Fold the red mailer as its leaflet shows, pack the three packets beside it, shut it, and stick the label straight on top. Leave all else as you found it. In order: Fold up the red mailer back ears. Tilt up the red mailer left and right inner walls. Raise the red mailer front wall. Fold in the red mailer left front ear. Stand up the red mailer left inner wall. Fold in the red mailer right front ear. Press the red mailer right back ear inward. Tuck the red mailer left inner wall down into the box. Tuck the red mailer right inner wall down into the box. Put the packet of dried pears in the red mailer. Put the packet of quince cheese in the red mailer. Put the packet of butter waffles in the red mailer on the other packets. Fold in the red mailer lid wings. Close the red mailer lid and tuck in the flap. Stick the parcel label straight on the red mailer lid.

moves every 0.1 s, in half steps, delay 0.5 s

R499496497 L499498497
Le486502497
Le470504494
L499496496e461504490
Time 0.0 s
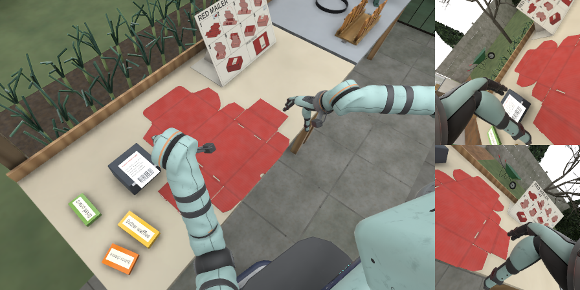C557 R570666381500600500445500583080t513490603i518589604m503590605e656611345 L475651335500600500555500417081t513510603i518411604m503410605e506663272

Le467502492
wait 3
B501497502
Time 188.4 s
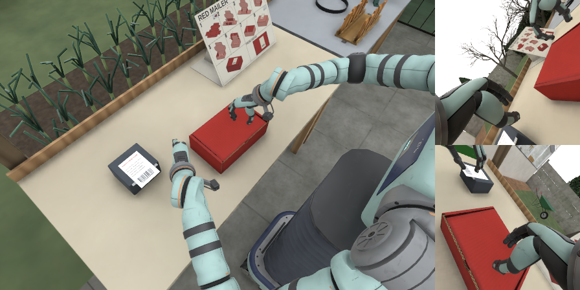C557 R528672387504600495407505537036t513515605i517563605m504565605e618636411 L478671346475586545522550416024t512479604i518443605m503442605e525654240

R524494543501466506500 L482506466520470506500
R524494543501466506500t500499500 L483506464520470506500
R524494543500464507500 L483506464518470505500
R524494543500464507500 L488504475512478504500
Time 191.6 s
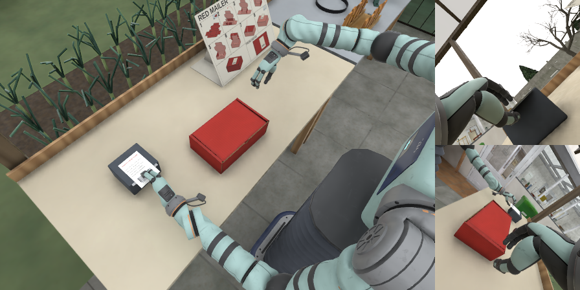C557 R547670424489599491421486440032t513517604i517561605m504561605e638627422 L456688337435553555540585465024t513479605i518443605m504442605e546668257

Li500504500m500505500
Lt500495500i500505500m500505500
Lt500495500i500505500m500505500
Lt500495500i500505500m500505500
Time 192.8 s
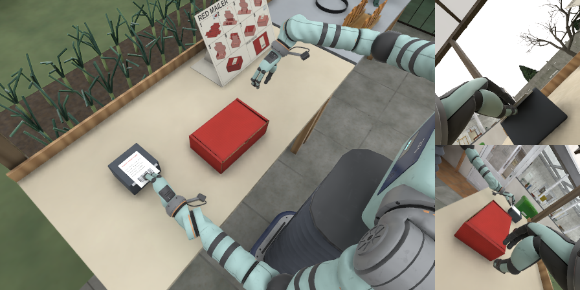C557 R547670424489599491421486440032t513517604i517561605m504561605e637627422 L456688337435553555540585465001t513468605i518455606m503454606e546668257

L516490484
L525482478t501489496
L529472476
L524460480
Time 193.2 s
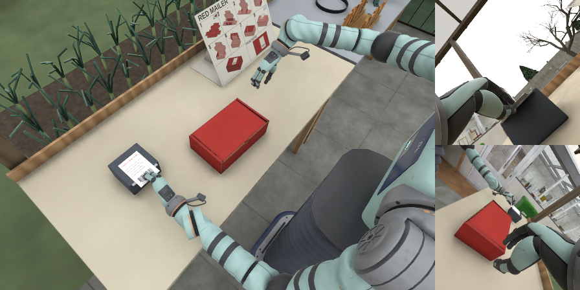C557 R547670424489599491421486440032t513517604i517561605m504561605e637627422 L456687337435553555540585465000t513465604i517455605m503454605e546668257

L519448484
L516436487
R500498500 L514426490
L517418497500500500500
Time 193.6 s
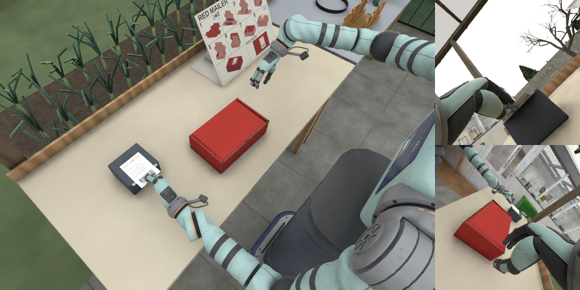C557 R547670424489599491421486440032t513517604i517561605m504561605e638627422 L459685334436553555540585465000t513464604i517455605m504455605e551669253

L525418510498500496500
L543440532496500492500
L560466554491500489500
L568482564487500486500
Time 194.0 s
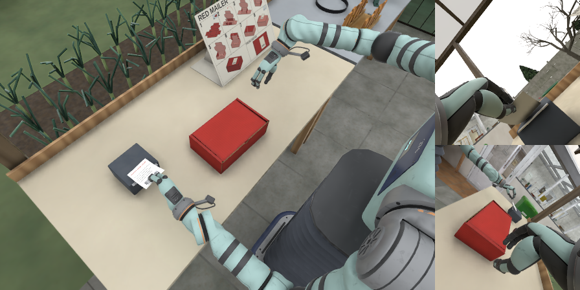C557 R547670424489599491421486440032t513517604i517561605m504561605e637627422 L463673331436553555540585465000t513464604i517455605m504456605e556670250

L570488568487502486500e539500563
L570490568487502486500e521496544
L569490565489502488500e514494539
L568492564491502489500e511496534
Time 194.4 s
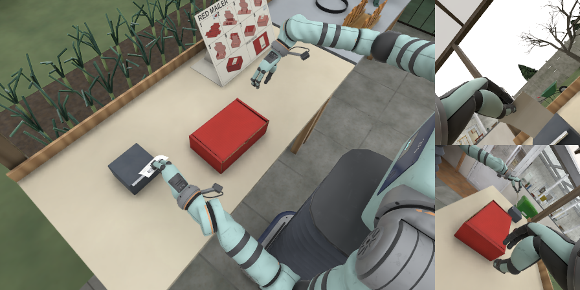C557 R547669424489599491421486440032t513517604i517561605m504561605e637627422 L471659335438558553544581462000t513464604i517455605m504456605e563672260

L568494564494502491500e503496527
L569498562e502496518
L567500561502502501500e499498512
L566504560505502506500e495500507
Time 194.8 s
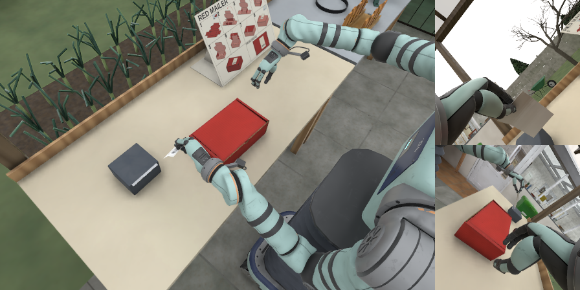C557 R547670424489599491421486440032t513517604i517561605m504561605e637627422 L487657351445569547552572454000t513464604i517455605m504456605e571672272

L565508557509502511500e492500504
L563512556514502515500e489498502
L563514556516502516500e483498507
L563514556517502517500e471496514
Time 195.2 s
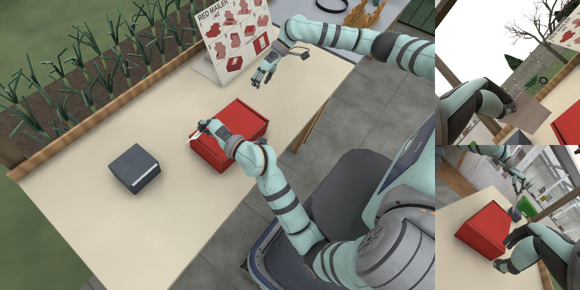C557 R547670424489599491421486440032t513517604i517561605m504561605e637627422 L502657365449573545555568452000t513464604i517455605m504456605e572671277

L560512551516502519500e464496521
L537504531511502512500e474496516
L512500508e488498506
hold
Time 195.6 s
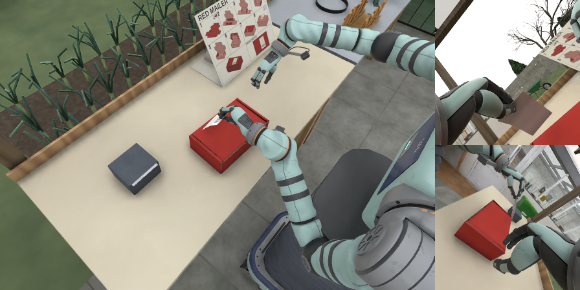C557 R547669424489599491421486440032t513517604i517561605m504561605e637627422 L516659379442564550548577457000t513464604i517455605m504456605e570670278

hold
hold
hold
L498498496
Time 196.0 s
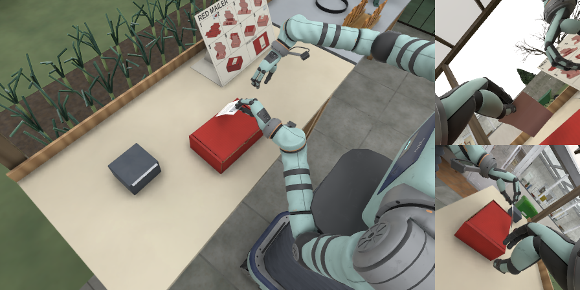C557 R547670424489599491421486440032t513517604i517561605m504561605e637627422 L526661389436553556539585464000t513464604i517455605m504456605e565670281

Lt501490496i500509496m500504498
hold
hold
Le480498501
